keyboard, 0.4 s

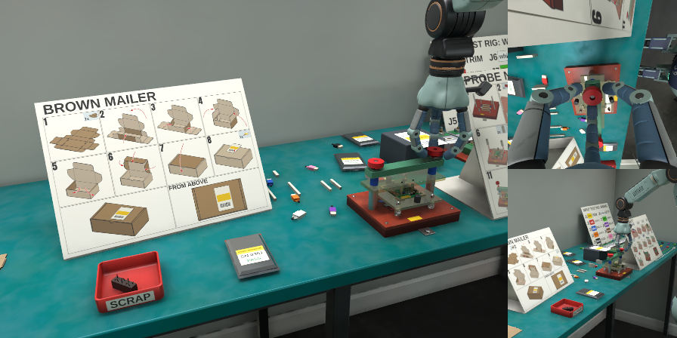R 351 293 743, 0 100 0, -29 0 -96, 35, tips 0 -25 147, 22 13 147, -22 12 147. Base. Camera 424, -2 39 92, 100 5 0

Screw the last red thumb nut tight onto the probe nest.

> e3 x12 thumb 0 5 0 index -5 -3 0 middle 6 -3 0
